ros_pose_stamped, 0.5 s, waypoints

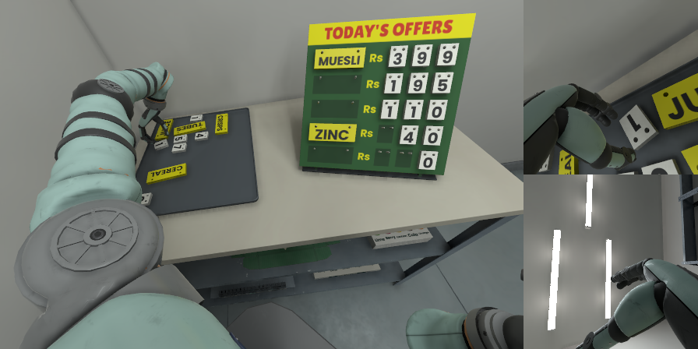R 289 -112 315, 15 44 88, 5 -90 44, 81, tips 13 -10 103, 18 89 104, 3 90 105. L 337 742 52, 6 -6 -100, 93 -37 8, 41, tips 13 -12 105, 18 -66 106, 4 -66 105. Base. Head 39 42. Camera 141 55 481, 46 47 -76, 62 -78 -10
right_pose: {position: {x: 0.2891, y: -0.1118, z: 0.3154}, orientation: {x: -0.078, y: -0.227, z: -0.971, w: 0.008}}
right_gripper: {position: 0.0806}
right_thumb: {thumb_x: 0.0126, thumb_y: -0.0104, thumb_z: 0.1033}
right_index: {index_x: 0.0178, index_y: 0.0891, index_z: 0.1043}
right_middle: {middle_x: 0.0034, middle_y: 0.0897, middle_z: 0.1053}
left_pose: {position: {x: 0.3368, y: 0.7424, z: 0.0517}, orientation: {x: 0.828, y: 0.559, z: 0.006, w: 0.042}}
left_gripper: {position: 0.0408}
left_thumb: {thumb_x: 0.0127, thumb_y: -0.0124, thumb_z: 0.1047}
left_index: {index_x: 0.0179, index_y: -0.0658, index_z: 0.1056}
left_middle: {middle_x: 0.0039, middle_y: -0.0659, middle_z: 0.1054}
base: {forward: 0.0000, left: 0.0000, turn_left: 0.000}
head: {pan: 0.680, tilt: 0.733}

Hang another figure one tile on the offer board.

right_pose: {position: {x: 0.2886, y: -0.1124, z: 0.3154}, orientation: {x: -0.080, y: -0.228, z: -0.970, w: 0.006}}
right_thumb: {thumb_x: 0.0126, thumb_y: -0.0103, thumb_z: 0.1033}
right_index: {index_x: 0.0178, index_y: 0.0890, index_z: 0.1043}
right_middle: {middle_x: 0.0034, middle_y: 0.0896, middle_z: 0.1053}
left_pose: {position: {x: 0.3322, y: 0.7594, z: 0.0377}, orientation: {x: 0.845, y: 0.535, z: 0.000, w: 0.002}}
left_gripper: {position: 0.0422}
left_thumb: {thumb_x: 0.0126, thumb_y: -0.0123, thumb_z: 0.1042}
left_index: {index_x: 0.0179, index_y: -0.0657, index_z: 0.1056}
left_middle: {middle_x: 0.0039, middle_y: -0.0650, middle_z: 0.1054}
base: {forward: -0.0004, left: 0.0002, turn_left: 0.000}
